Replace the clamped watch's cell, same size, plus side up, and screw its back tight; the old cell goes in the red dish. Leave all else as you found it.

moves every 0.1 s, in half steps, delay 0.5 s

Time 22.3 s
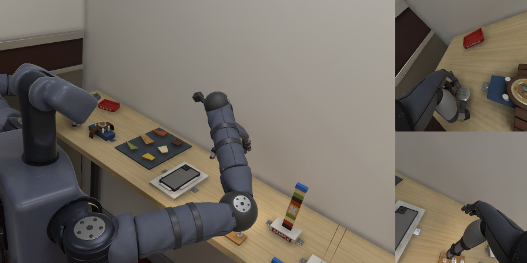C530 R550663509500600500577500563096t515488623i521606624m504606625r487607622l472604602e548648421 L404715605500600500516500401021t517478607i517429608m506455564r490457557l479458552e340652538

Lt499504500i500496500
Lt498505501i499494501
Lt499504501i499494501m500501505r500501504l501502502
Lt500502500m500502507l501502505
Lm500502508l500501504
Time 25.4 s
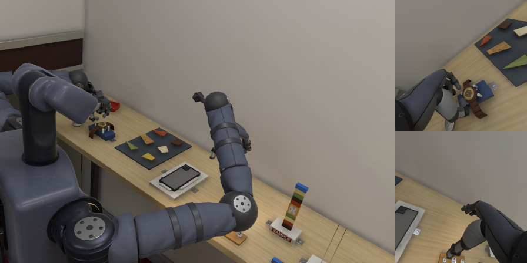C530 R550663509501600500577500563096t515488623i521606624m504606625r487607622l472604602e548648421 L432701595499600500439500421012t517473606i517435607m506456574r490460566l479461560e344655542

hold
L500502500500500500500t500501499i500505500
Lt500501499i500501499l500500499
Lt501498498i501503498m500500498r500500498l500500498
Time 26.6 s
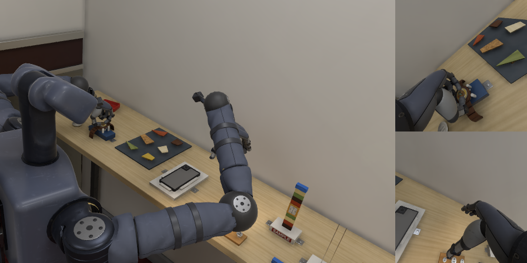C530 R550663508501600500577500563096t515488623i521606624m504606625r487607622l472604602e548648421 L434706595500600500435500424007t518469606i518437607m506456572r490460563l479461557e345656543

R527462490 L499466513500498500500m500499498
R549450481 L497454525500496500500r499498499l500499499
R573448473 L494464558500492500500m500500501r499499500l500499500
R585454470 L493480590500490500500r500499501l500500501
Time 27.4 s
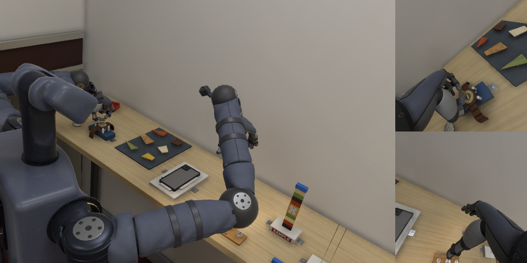C530 R555655506500600499577500563096t515488623i521606624m504606625r487607622l472604602e547644420 L433700597500600500436500423007t517469606i518439608m506456565r490459558l479460553e345656544

R516494495 L490500611503486501500t500497498i500504499r500500499l500500499
L490500611503486501500i501504499m500499499
L490506601503486501500t501496498i501505498m500499498r500499498l500500498
L491508586503488501500
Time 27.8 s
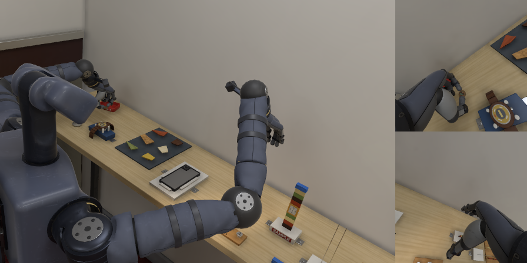C530 R571647501500600499577500563096t515488623i521606624m504606625r487607622l472604602e548641417 L432697616500600499442499418006t517469607i518439608m506456567r490459559l478460554e355662551

L495514555r500499498
R499500498 L497520525503496501500m500500499
L496514509
Lt500498499i501504498
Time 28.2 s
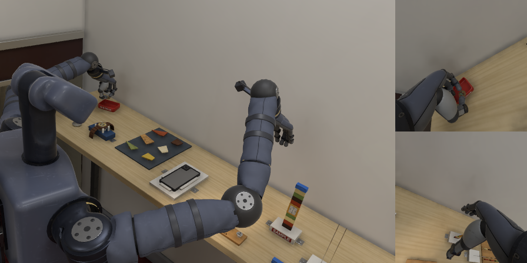C530 R577645499500600500577500563096t515488623i521606624m504606625r487607622l472604602e547640416 L429697642500600499452499412006t517468606i518439608m506456567r490459560l479459554e371665559

Lm500500501r500501501l500500501
Lt499498499m500500502r500501502
Li500503499m500500503l500500502
Lr500500502
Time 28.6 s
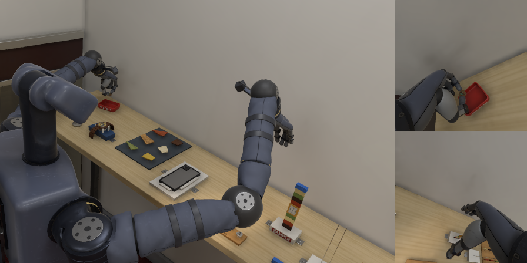C530 R577645499500600500577500563096t515488623i521606624m504606625r487607622l472604602e548640416 L428701655500600499457499410006t518468606i518439608m506456565r490458558l478459553e385665562

hold
hold
L503512498
L506526498
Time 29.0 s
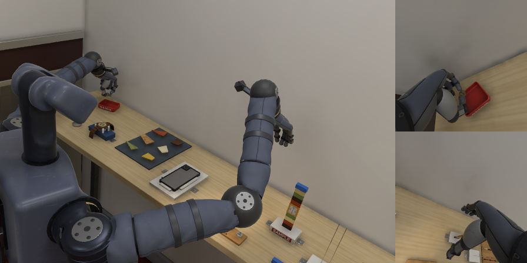C530 R577645499500600500577500563096t515488623i521606624m504606625r487607622l472604602e548640416 L428701655500600500457500410006t518468607i518439608m506456566r490458558l478459553e385666562

L506538498
L504542500
L502538499
L500528500t500499499
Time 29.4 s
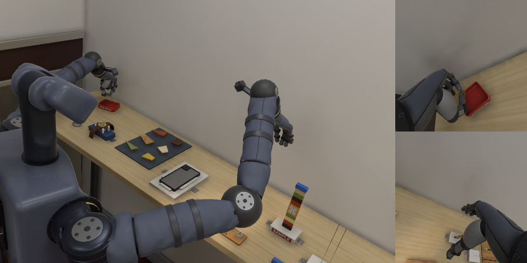C530 R577645499500600499577500563096t515488623i521606624m504606625r487607622l472604602e548640416 L428701655500600500457500410006t517468607i518439608m506456568r490458560l478459555e385666562

L500514500i500501500
Lt500501500i500499500
Lt500503501i500498500
Lt500503501i500497500
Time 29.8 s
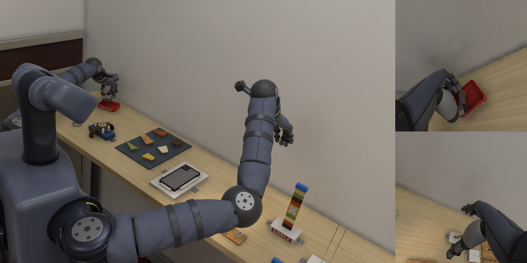C530 R577645499500600499577500563096t515488623i521606624m504606625r487607622l472604602e548640416 L429709655500600500457500410006t517468607i518439608m506456568r490458560l478459555e385669562

Lt500501500
L499500498
hold
hold
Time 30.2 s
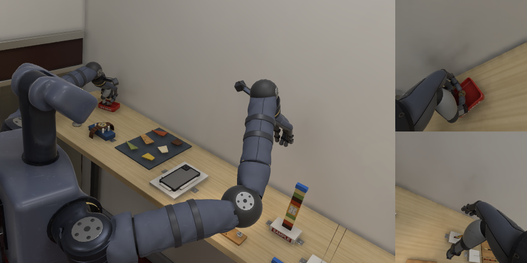C530 R577645499500600500577500563096t515488623i521606624m504606625r487607622l472604602e548640416 L429712655500600500457500410006t517468606i518438609m506456568r490458560l478459555e385670562

hold
L500486500i499500500
L502470499
L507448493500502500500m500501502r500500502l500500502
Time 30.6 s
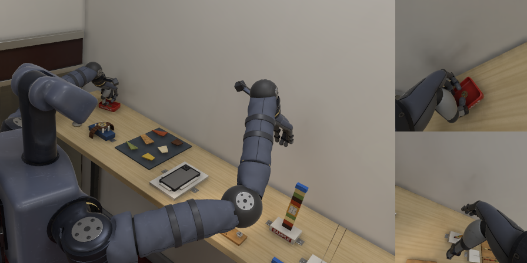C530 R577645499500600500577500563096t515488623i521606624m504606625r487607622l472604602e548640416 L429712655500600500457500410010t517471607i518436608m506456568r490458560l478459555e385670562

L513436480t500504500i500496499m500501504
L534436453500506500500m500501505e469480496
L554448428500510500500m500500504r500500502l500500502
L567466411500512500500
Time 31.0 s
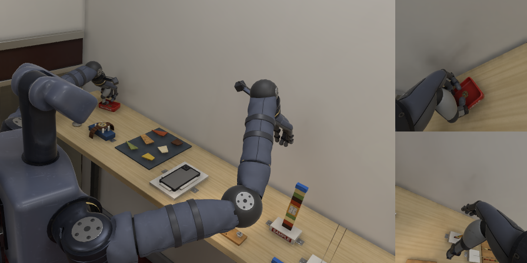C530 R577645499500600499577500563096t515488623i521606624m504606625r487607622l472604602e548640416 L429711655500600500457500410010t517470607i517436608m506456568r490458560l478459555e385670562

L572480405498514501500r500500502
L572492405498514501500m500500501
L574498404497514499500r500501501l501501501
L573500402497514499500r500501501
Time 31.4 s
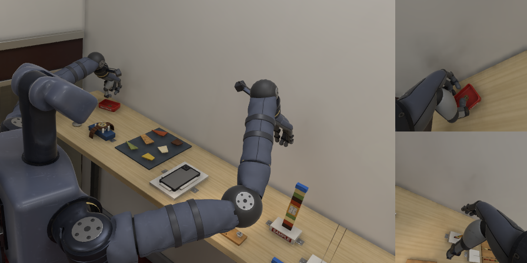C530 R577645499500600499577500563096t515488623i521606624m504606625r487607622l472604602e548640416 L435698648500600500454500411014t517474607i517432608m506457572r490458562l478459557e382666561

L574500404499514498500e503500501
L574502404499514498500r500501501l500501501
L572500405500514500500
L572500405498514501500
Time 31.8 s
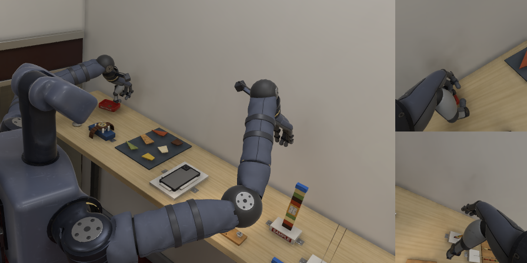C530 R577645499500600499577500563096t515488623i521606624m504606625r487607622l472604602e547640416 L450694628499600501446500416015t517474607i517432608m506457574r490458564l478460558e375666560

L572500405497514499500
L574498404499514498500
L571498403500514500500e550504508
L571500403500514500500e559500508
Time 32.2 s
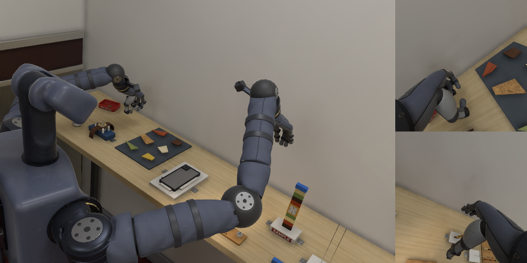C530 R577645499500600499577500563096t515488623i521606624m504606625r487607622l472604602e547640416 L465694607500600501437501422015t517474607i517432608m506457574r490460566l479461559e376667560

L572500405498514501500
L572500405498514501500
L572500405500514500500
L572500405500512500500
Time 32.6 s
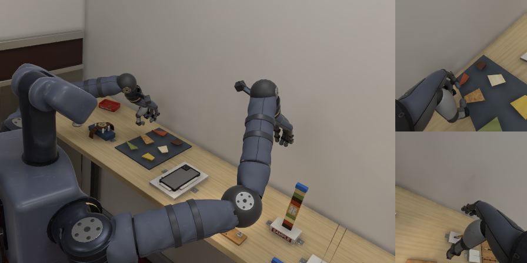C530 R577645499500600499577500563096t515488623i521606624m504606625r487607622l472604602e547640416 L481694586500600500430501429015t517474607i517432608m506457574r490460566l478461560e385669562

L572498405500512500500
L572500405499514498500e585498484
L572500405499514498500
L572498405500514500500
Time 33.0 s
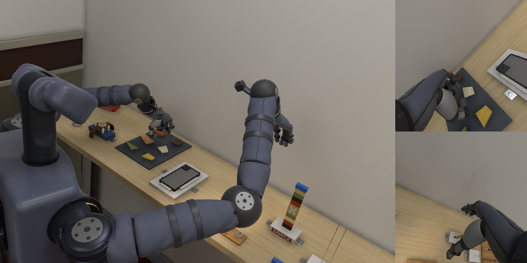C530 R577645499500600499577500563096t515488623i521606624m504606625r487607622l472604602e547640416 L497694565499600500423500437015t517474607i517432608m506457574r490460566l478461560e399670563

L572500405500514500500
L571500403500514500500
L571500403500514500500e585490455
L572498405499514498500
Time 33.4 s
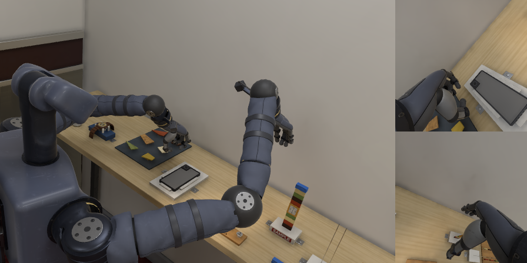C530 R577645499500600499577500563096t515488623i521606624m504606625r487607622l472604602e547640416 L512694544500600500417500444015t517474607i517432608m506457574r490460566l478461560e418671561

L572500405499512498500
L571500406500512500500
L571500406502514499500
L572500405501514497500e567484429
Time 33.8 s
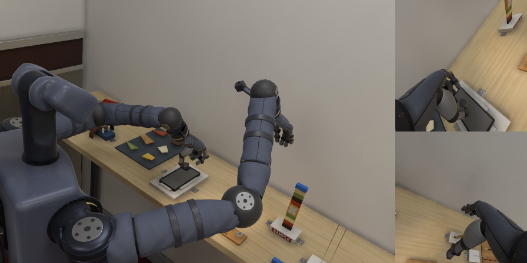C530 R577645499500600499577500563096t515488623i521606624m504606625r487607622l472604602e548640416 L528694524499600500412499453015t517474607i517432608m506457574r490460566l478461560e438671553

Re500496496 L571502403499514498500e562470425
L571508403499514498500e556450424
Re501494497 L569518407499512498500e548438422
L560534419499510498500e538454426
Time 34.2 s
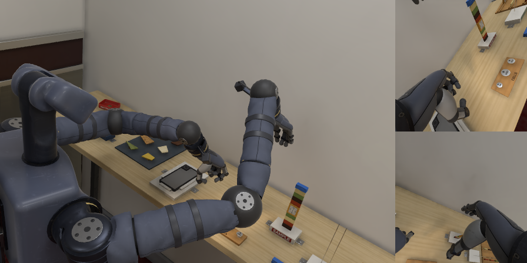C530 R577645499500600499577500563096t515488623i521606624m504606625r487607622l472604602e547640416 L542694505499600500408499461015t517474607i517432608m506457574r490460566l478461560e456669541

L549546436499510498500e531490433
L530544462
L512538485
L503520501
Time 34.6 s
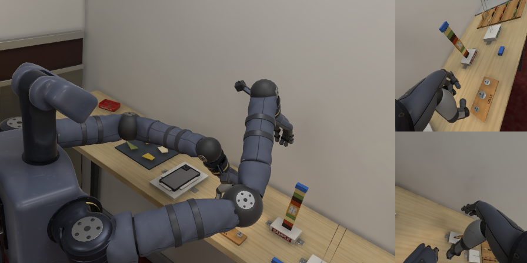C530 R577645499500600500577500563096t515488623i521606624m504606625r487607622l472604602e547639416 L557695484499600500404499471015t517474607i517432608m506457574r490460566l478461560e469662524

hold
L500500500
hold
hold
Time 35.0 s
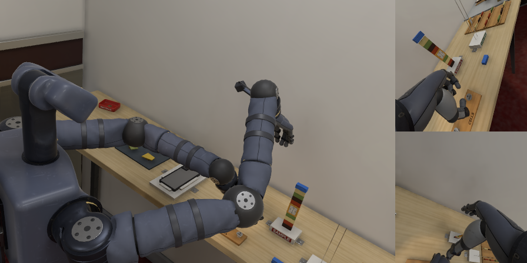C530 R577645498500600500577500563096t515488623i521606624m504606625r487607622l472604602e548639415 L568704470499600500403499478015t517474607i517432608m506457574r490460566l478461560e476658510

hold
L498508501
L497518499
L497526499
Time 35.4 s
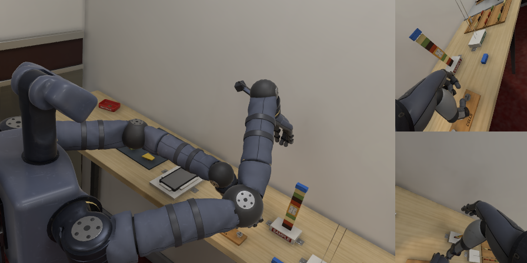C530 R577645499500600500577500563096t515488623i521606624m504606625r487607622l472604602e548639415 L569706470500600500403500477015t517474607i517432608m506457574r490460566l478461560e477659509

L498530501
L498526501
L498518501
hold
hold
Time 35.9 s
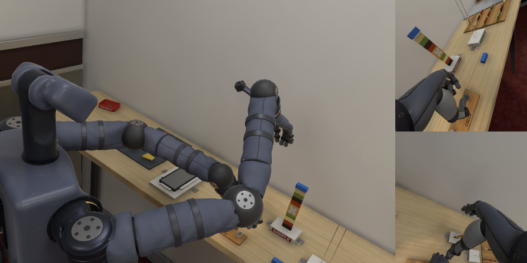C530 R577645499500600500577500563096t515488623i521606624m504606625r487607622l472604602e548639415 L568708470500600500403500478015t517474607i517432608m506457574r490460566l478461560e477660509

hold
L500500500t500495500i500505500
hold
Li500505500
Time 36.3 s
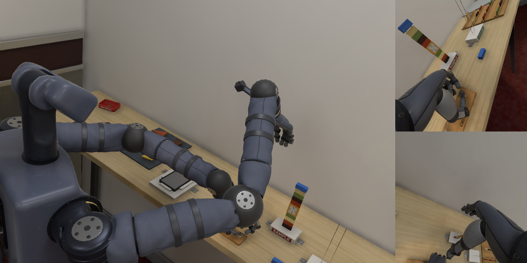C530 R577645499500600500577500563096t515488623i521606624m504606625r487607622l472604602e548639415 L568713470500600499403500477015t517474607i517432608m506457574r490460566l478461560e476663510

Li500505500
Lt500499500i500505500
Lt500498500i500505500
Lt500501499i500501499
Lt501498498i501503498m500500497r500499498l501499498
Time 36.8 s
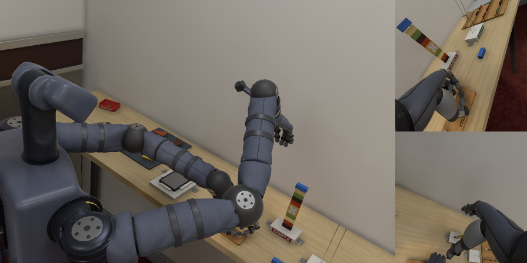C530 R577645499500600500577500563096t515488623i521606624m504606625r487607622l472604602e548639415 L568714470500600500403500477010t517471607i517435608m506457574r490460566l478461560e476664510

Lr500500497
Lt501496499i501504499m500500497l501499497
Lm500500497r500500497
Lm500500497r500500497l500500498
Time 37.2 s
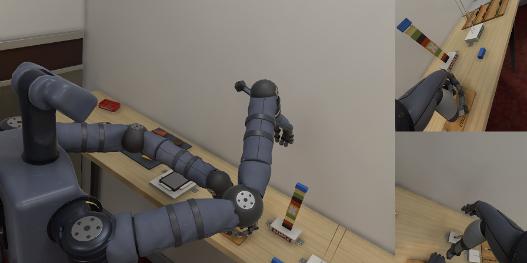C530 R577645499500600500577500563096t515488623i521606624m504606625r487607622l472604602e548639415 L568714470500600500403500477007t517470607i518439608m506457574r490460566l478461560e476664510

Lt500497498m500500497r500500497l500500498
L500496500
L500488500m500500497r500499497l500499498
L495470503
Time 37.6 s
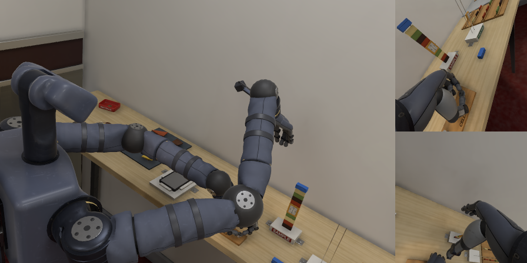C530 R577645499500600500577500563096t515488623i521606624m504606625r487607622l472604602e548639415 L568714470500600500403500477006t518469606i518439608m506457571r490460563l479460557e476664510

Re498500501 L488448510e495466518
L470434528500496500500m500499498r499499499l500499498
L447434550500492500500
L428444569500490500500
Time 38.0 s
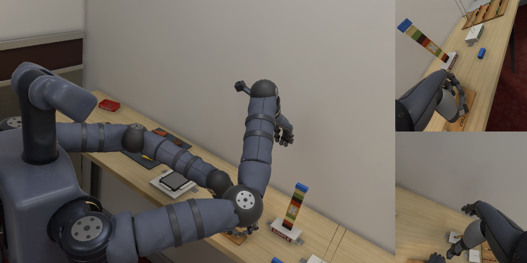C530 R577645499500600500577500563096t515488623i521606624m504606625r487607622l472604602e548639415 L568713470500600500403500477006t518469607i518439608m506457568r490460560l479460555e476663510

L417462578500488500500e440476592
L412478582501488502500e432484590
L409490581499488503500e429492583
L410496583499488503500e423496577
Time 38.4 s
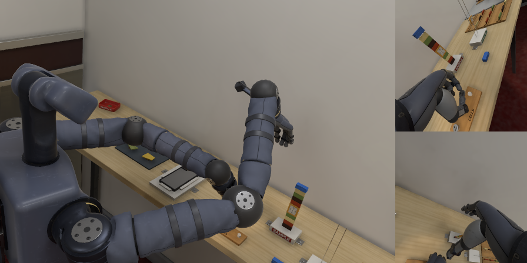C530 R577645498500600500577500563096t515488623i521606624m504606625r487607622l472604602e547639415 L565704472500600500403500476006t518469607i518439609m506456565r490459558l478459553e475658514

L410500583501488502500e415502575
L409502584501488502500e409504569
L409502584498488501500e405500560
L410500583499488503500
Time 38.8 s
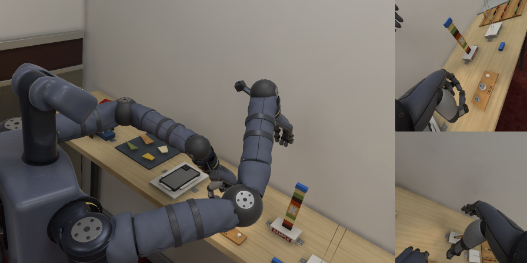C530 R577645499500600500577500563096t515488623i521606624m504606625r487607622l472604602e547639415 L548695489501600500405501468006t518469607i518439609m506456564r490458558l478458552e462652533

L412500582501488502500
L412500582500488500500
L410500583498488501500
L410500583499488503500e385502523
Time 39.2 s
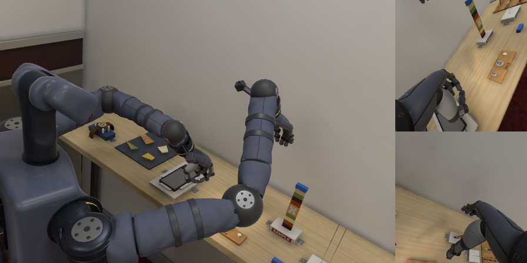C530 R577645499500600500577500563096t515488623i521606624m504606625r487607622l472604602e547639415 L529694506501600500408501460006t518469607i518439609m506456564r490458558l478458552e444652550

L412500582501488502500e385500513
L412500582501488502500e383506505
L412500582501486502500e385510497
L412500582500486500500e390508487
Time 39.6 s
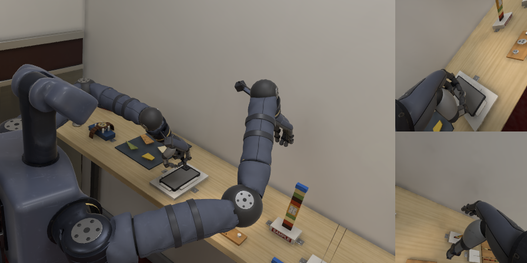C530 R577645499500600500577500563096t515488623i521606624m504606625r487607622l472604602e547639416 L512694522501600500412501453006t518469607i518439609m506456564r490458558l478458552e422654560

L412500582500488500500e392506479
L412500582501488502500
L412500582501488502500t500498499i501505497r500499499
L412500582498488501500
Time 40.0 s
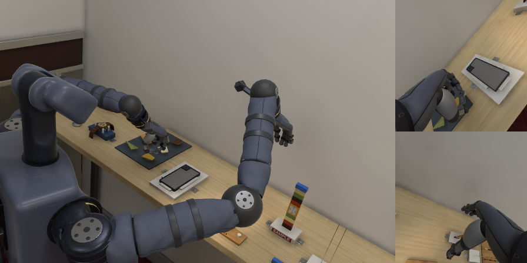C530 R577645499500600500577500563096t515488623i521606624m504606625r487607622l472604602e547639415 L490694542500600500417500444006t518469607i518439609m506456564r490458558l478458552e397655563

L412500582498488501500
L412500582500488500500
L412500582503488501500
L414504578501488502500
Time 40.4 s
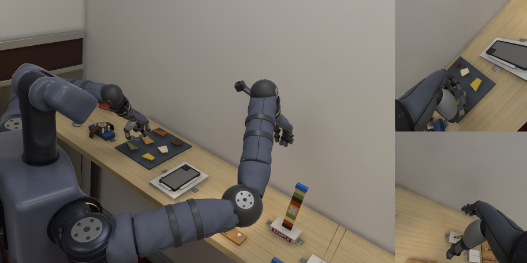C530 R577645499500600500577500563096t515488623i521606624m504606625r487607622l472604602e547639415 L471694560500600500423500436006t518469607i518439609m506456564r490458558l478458552e373657559

L420510572500488500500
L440518555500490500500
L465524531
L487522513
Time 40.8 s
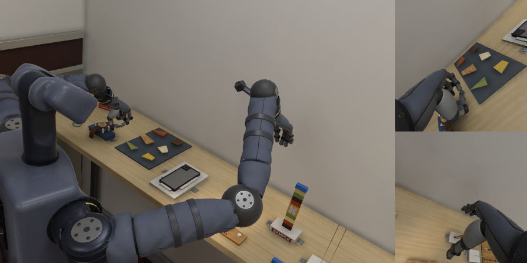C530 R577645499500600500577500563096t515488623i521606624m504606625r487607622l472604602e547639415 L452694578500600499429500430006t518469607i519439608m506456564r490458557l478458552e355659551

hold
hold
hold
hold
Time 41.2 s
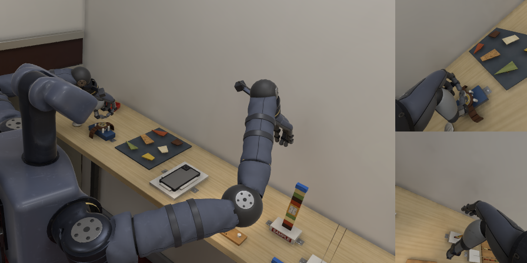C530 R577645499500600500577500563096t515488623i521606624m504606625r487607622l472604602e547639415 L435696593500600500435500424006t518469607i519439608m506456564r490458557l478458552e346659544

hold
L500510500
L499518503
L499524503
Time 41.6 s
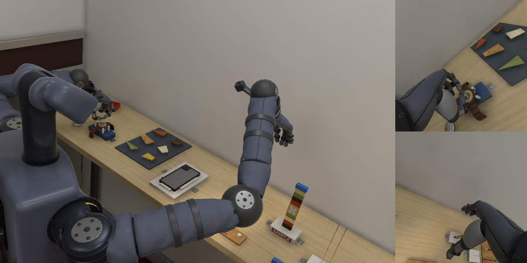C530 R577645499500600500577500563096t515488623i521606624m504606625r487607622l472604602e547639415 L434699595500600500435500424006t518469607i519439608m506456564r490458557l478458552e345659543

L500526500
L500522500
L500514500
L500506500
Li500504499
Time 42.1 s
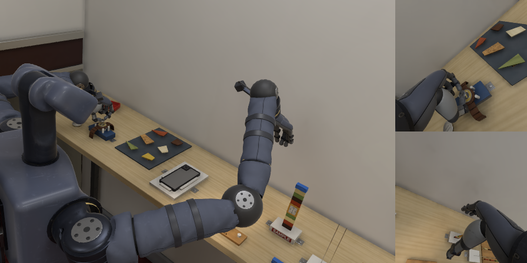C530 R577645499500600500577500563096t515488623i521606624m504606625r487607622l472604602e547639415 L434702595500600500435500424006t518469607i519439608m506456564r490458557l478458552e345659543

Lt500499500i500501500
Lt500501500i500499500
Lt500503500i500498500
Lt500505502i500496500
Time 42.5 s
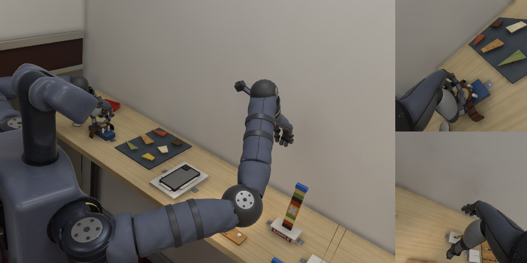C530 R577645499500600500577500563096t515488623i521606624m504606625r487607622l472604602e547639415 L434706595500600500435500424007t518469607i519439608m506456564r490458557l478458552e345659543

Lt500504500i500496500
Lt500504501
hold
Lt499500500m500501503r500500502l500501502
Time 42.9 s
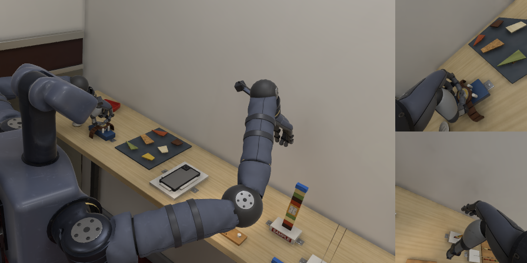C530 R577645499500600500577500563096t515488623i521606624m504606625r487607622l472604602e547639415 L434706595500600500435500424007t518469607i519439608m506456564r490458557l478458552e344659543

Lt500499500i499499500
hold
L500500500r500501501
hold
